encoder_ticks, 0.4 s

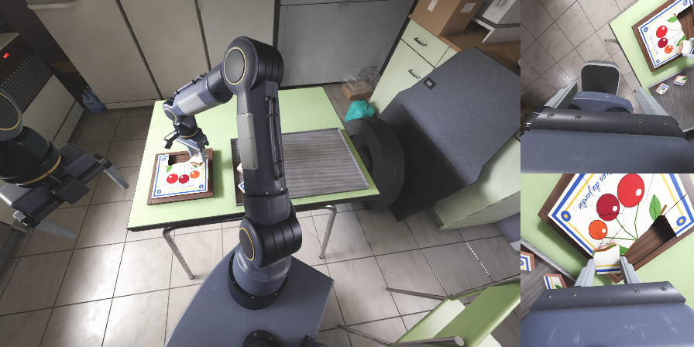R joints 32 31 17 94 -34 55 -89, 463 -383 72, -1 0 -100, 100 0 -1, 45. L joints -48 30 0 77 -13 88 51, 373 -59 318, 0 0 -100, 0 -100 0, 110. Torso joints 444. Base. Head -60 55. Camera 8 -64 687, 28 -49 -82, -87 -49 0
2417,2400,2239,3113,1659,2676,1036,45,1499,2390,2047,2929,1897,3046,2623,110,444,0,0,2048,1361,2679

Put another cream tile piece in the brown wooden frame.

2364,2550,2301,2906,1599,2774,746,35,1498,2389,2048,2930,1897,3047,2623,110,445,0,0,2048,1362,2679
